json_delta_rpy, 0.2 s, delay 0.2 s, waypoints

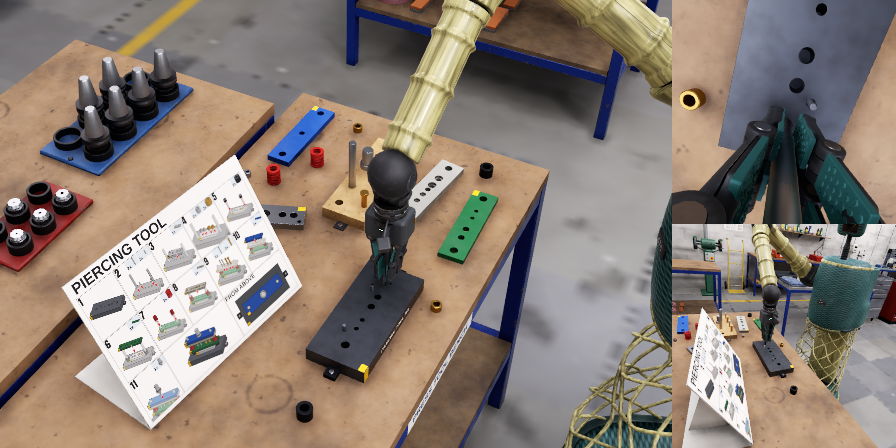R 687 -6 76, -1 0 -100, 93 -38 -1, 12. Base. Camera 651 1275 1387, 8 -73 -68, -99 -10 0

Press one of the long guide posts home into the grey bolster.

{"arm": {"position": {"x": 0.1, "y": 0.0, "z": -5.9}, "rotation": {"roll": -0.1, "pitch": 0.1, "yaw": 0.0}, "grip": 0.00}, "base": {"forward": 0.7, "left": 0.0, "turn_left": 0.0}}
